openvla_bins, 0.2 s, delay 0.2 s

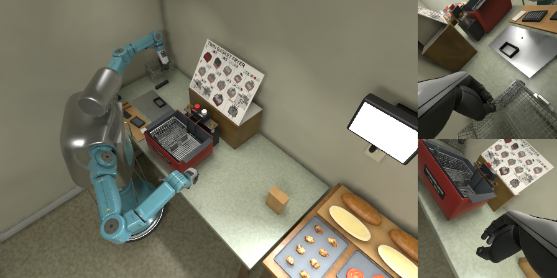R -87 212 1311, 1 62 78, 49 -69 54, 18, tips 16 30 125, 22 63 125, 4 63 125. L -320 -496 1945, -16 45 88, -64 -73 25, 0, tips 16 -39 123, 21 -51 124, 4 -51 124. Base. Camera 2139, -1 -62 -78

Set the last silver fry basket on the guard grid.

128 128 128 128 128 128 47 128 128 128 128 128 128 128 128 128 152 146 110 126 130 127 0 128 128 128 128 128 128 128 128 128 128 128 128
